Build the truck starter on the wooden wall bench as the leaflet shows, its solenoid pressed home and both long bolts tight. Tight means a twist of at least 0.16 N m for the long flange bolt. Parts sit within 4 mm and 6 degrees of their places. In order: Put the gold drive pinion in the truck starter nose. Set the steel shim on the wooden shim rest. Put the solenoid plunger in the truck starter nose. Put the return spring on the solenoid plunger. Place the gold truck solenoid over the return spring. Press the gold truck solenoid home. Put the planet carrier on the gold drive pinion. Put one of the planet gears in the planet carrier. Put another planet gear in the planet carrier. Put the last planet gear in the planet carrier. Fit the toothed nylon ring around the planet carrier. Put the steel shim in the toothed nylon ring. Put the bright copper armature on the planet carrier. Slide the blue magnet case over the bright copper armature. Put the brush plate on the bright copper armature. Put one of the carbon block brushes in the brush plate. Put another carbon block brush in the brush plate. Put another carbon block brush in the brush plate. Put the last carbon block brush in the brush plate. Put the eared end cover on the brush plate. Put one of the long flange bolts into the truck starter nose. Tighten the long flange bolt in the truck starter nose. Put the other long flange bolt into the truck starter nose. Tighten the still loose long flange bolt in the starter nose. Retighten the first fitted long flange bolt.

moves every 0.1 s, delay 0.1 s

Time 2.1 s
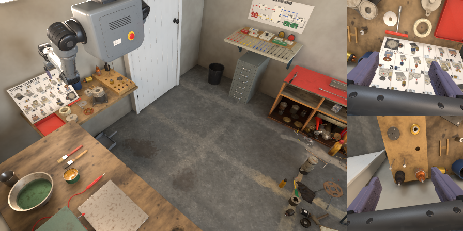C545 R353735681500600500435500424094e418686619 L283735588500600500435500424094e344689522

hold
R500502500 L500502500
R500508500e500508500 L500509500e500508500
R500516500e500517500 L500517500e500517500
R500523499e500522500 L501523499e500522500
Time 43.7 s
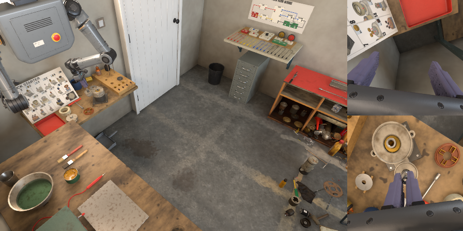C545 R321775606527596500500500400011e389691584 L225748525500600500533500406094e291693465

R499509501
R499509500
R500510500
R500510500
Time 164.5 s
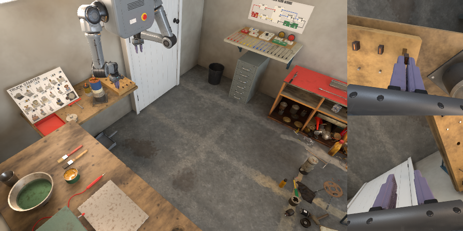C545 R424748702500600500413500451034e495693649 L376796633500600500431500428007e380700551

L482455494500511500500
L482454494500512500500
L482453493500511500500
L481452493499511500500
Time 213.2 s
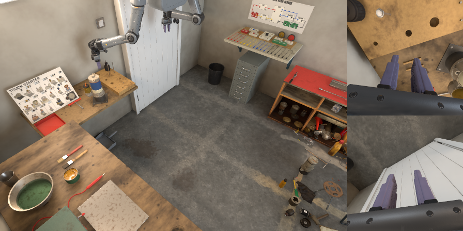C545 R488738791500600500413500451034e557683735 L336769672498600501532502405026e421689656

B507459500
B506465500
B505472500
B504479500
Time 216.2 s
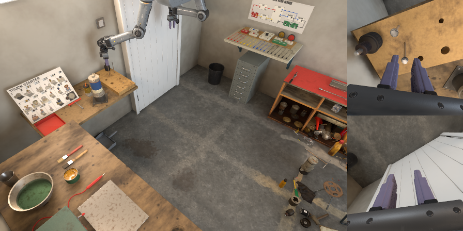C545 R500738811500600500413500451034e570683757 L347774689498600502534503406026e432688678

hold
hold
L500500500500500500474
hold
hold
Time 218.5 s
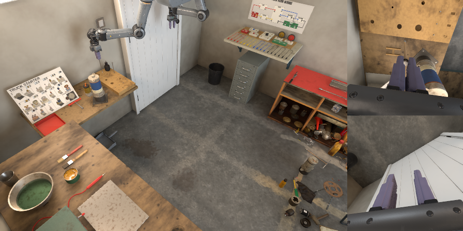C545 R500738811500600500413500451034e570683757 L342739656499600502573502432009e431688676

L493466458500483500500
L493466459500483499500
L493466460500483499500
L494469464500484499500
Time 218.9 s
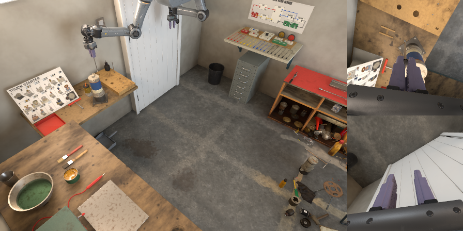C545 R500738811500600500413500451034e570683757 L339721635499600501590501457009e421683667

L495475469500487499500
L496487478499491500500
L498499488499495500500
L500505495
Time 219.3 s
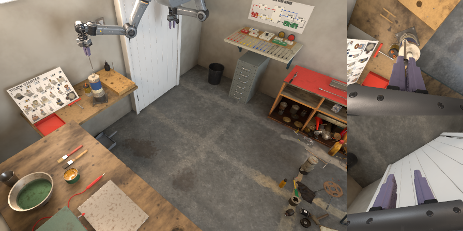C545 R500738810500600500413500451034e570683757 L337713624500600501596501473009e416679661

L500505498500499500500
hold
hold
hold
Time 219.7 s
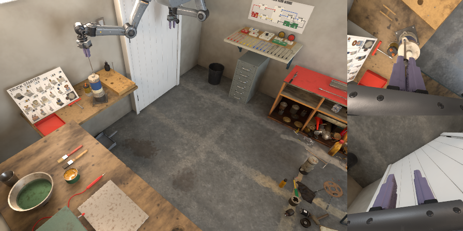C545 R500738811500600500413500451034e570683757 L337715623500600501597500475009e416679661

L499502500
L499505500
L499504501
L500503501
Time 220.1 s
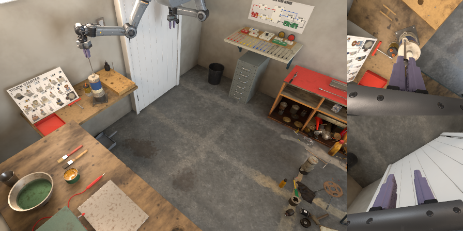C545 R500738811500600500413500451034e570683757 L337716623500600501597500475009e416679661

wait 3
L500500499
hold
L500499499
hold
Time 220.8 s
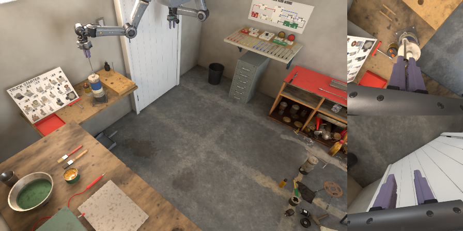C545 R500738811500600500413500451034e570683757 L337717623500600501597500475009e417680661

hold
hold
L499502500
L499504500
L500504500
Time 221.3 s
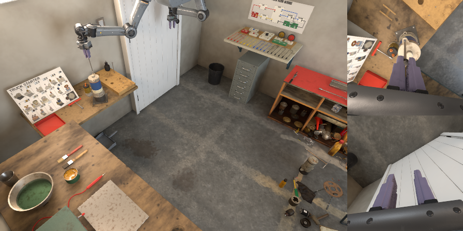C545 R500738811500600500413500451034e570683757 L337717623500600501597500475009e416679661

L500504500
L500503500
hold
hold
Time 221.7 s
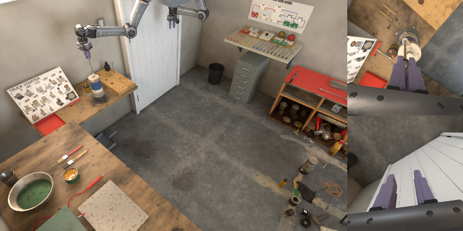C545 R500738811500600500413500451034e570683757 L336718623500600501597500475009e417680661

L500506501
L499514502499500499500
L499524501
L499530500
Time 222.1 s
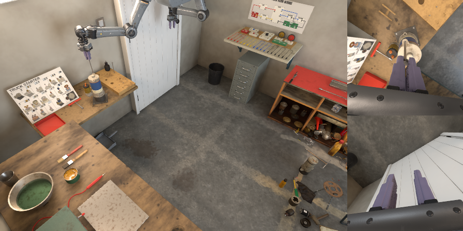C545 R500738811500600500413500451034e570683757 L336723623501600500597499475009e417680661

L500536500
L500539501
L500538500
L500535500
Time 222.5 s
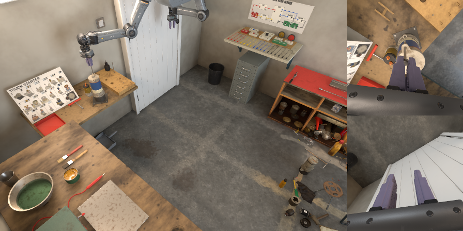C545 R500738811500600500413500451034e570683757 L336737623501600500597499475009e418680662

L500526500
L500517500
L500510500
L500506500
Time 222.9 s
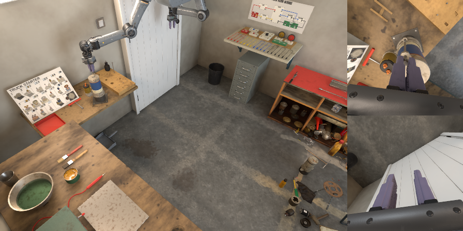C545 R500738811500600500413500451034e570683757 L336750623501600500597499475009e416680661

hold
hold
hold
L500502500
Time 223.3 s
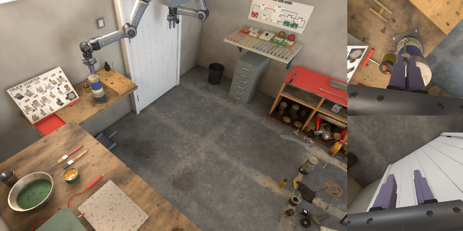C545 R500738811500600500413500451034e570683757 L336751623501600500597499475009e416679661

L501505500
L501505500
L500505500
hold
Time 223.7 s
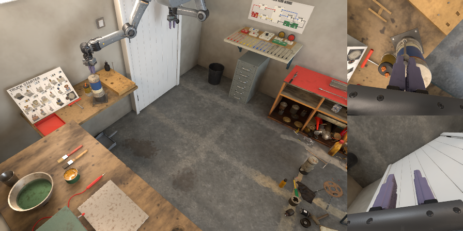C545 R500738811500600500413500451034e570683757 L337752623501600500597499475009e416679661

hold
L499502499500523500500
L499502499500547500500
L499502499501555500500
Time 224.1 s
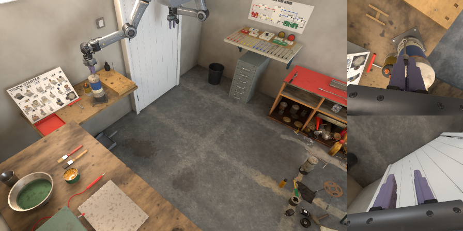C545 R500738811500600500413500451034e570683757 L336753623501600500588499452009e416679660

L499502499501555501500e500495484
L500501499500555501500
L500501499500555501500
L500501499500555500500
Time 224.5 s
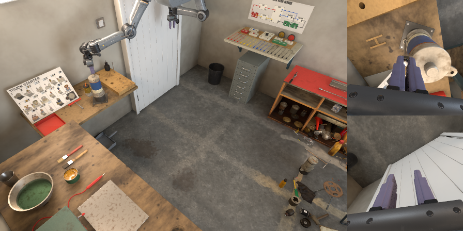C545 R500738811500600500413500451034e570683757 L336753623501600501524501403009e416677655

L500501499500555500500
L500501499500555501500
L499501499500555501500
L499501499500555500500
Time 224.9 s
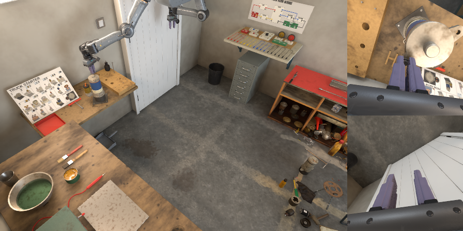C545 R500738811500600500413500451034e570683757 L336753624501600501436501423009e413671645

L499501498500555501500
L499501498500555501500
L499501498500555501500
L499501498500555501500
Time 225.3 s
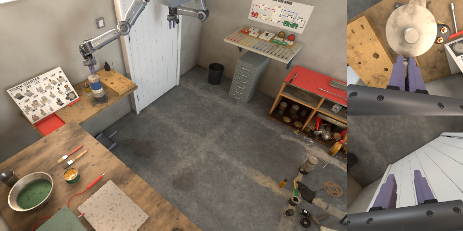C545 R500738811500600500413500451034e570683757 L337753624501600501400501495009e409664638

L499501498500555501500
L499501498500555501500e494490494
L499501498500555501500
L499501498500555501500
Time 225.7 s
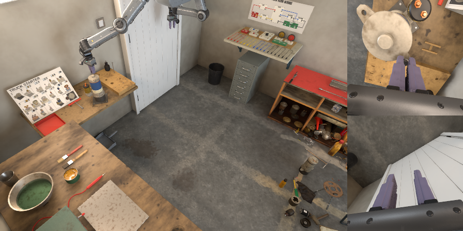C545 R500738811500600500413500451034e570683757 L337753624501600501429500571009e406659635

L499501498500555501500
L498501499500555501500
L498501499500555501500e495493498
L498501499500555501500
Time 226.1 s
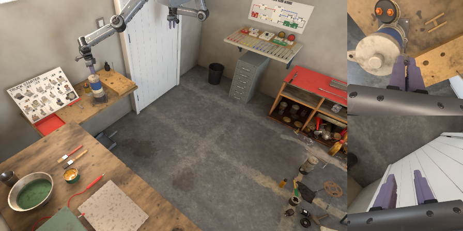C545 R500738811500600500413500451034e570683757 L337753623502600501494500600009e403655634

L498501499500555501500
L498501499501555501500
L498501499501552501500
L499501499500532501500
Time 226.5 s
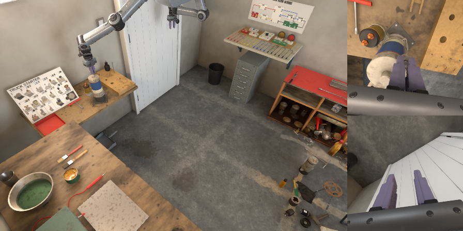C545 R500738811500600500413500451034e570683757 L337753623501600501576498565009e401651633

L499501499499511501500
hold
hold
L499501500500500500510
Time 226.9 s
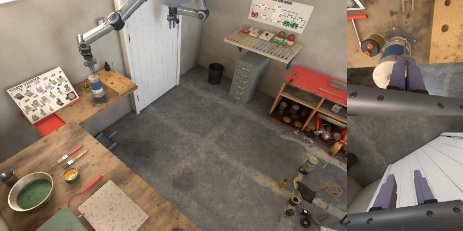C545 R500738811500600500413500451034e570683757 L337753623501600500582499558009e401650632

L499501500500500500509
hold
hold
hold
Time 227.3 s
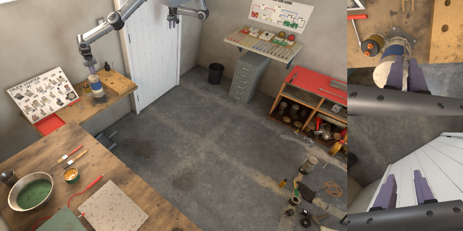C545 R500738811500600500413500451034e570683757 L336753623501600500582499558018e400650633

L500500500
L500500500500497500500
L500500500500478500500
L500500500499458500500
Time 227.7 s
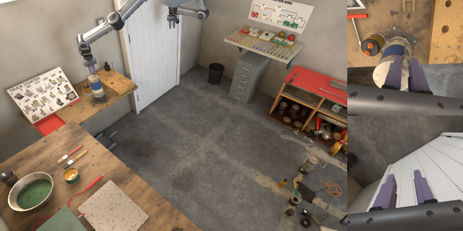C545 R500738811500600500413500451034e570683757 L336753623501600501573499569018e401651633

L500500500499449500500
L500500500500447500500e506510503
L500500500500447500500
L501501500499448500500
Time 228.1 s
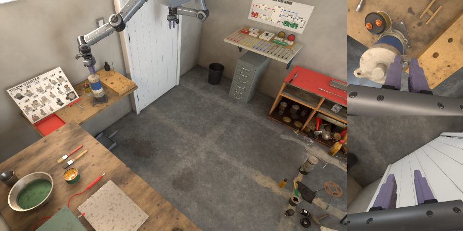C545 R500738811500600500413500451034e570683757 L336753623501600501512499599018e402653633

L499500500499448500500
L500500500499447500500
L500500500499447500500
L500500500500448500500e505511505
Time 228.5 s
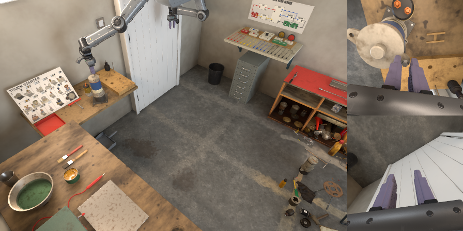C545 R500738811500600500413500451034e570683757 L336753623501600500429501570018e405658635

L500500500500448500500
L500501500499447500500
L500500500499447500500e506512508
L500500500500448500500
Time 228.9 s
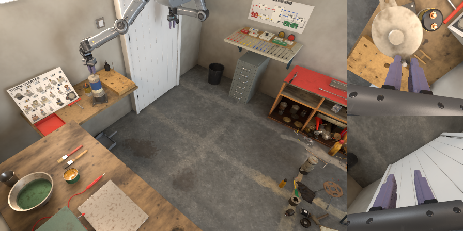C545 R500738811500600500413500451034e570683757 L336753623501600500400501497018e408663637

L500501500500448500500e507514511
L500501500499448499500
L500500501499448499500
L499499500499448500500
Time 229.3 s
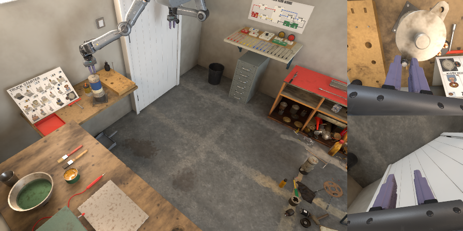C545 R500738811500600500413500451034e571683758 L336753623502600500432501427018e411669643

L500500500499447500500
L500501500499447500500
L500500500499448500500
L500500500499448500500
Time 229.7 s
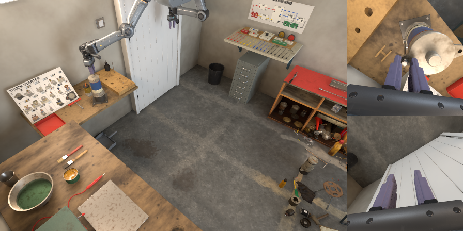C545 R500738811500600500413500451034e571683758 L336753623501600500497500400018e414673648

L500500500499448500500
L499500500499448500500
L499500500499448500500
L500500500499452500500
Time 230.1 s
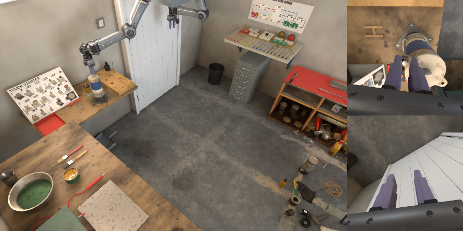C545 R500738811500600500413500451034e571683758 L336753623501600501577499436018e416678656

L500500500499470500500
hold
hold
L500499500499499501500
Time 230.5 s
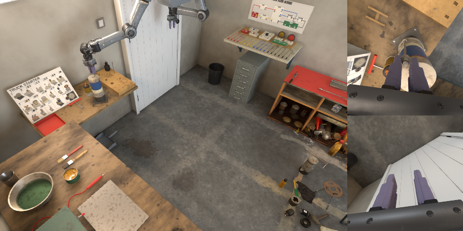C545 R500738811500600500413500451034e570683757 L336753623501600500591499458018e416679658

L501499500499497502482
L501500500500498501500
hold
hold
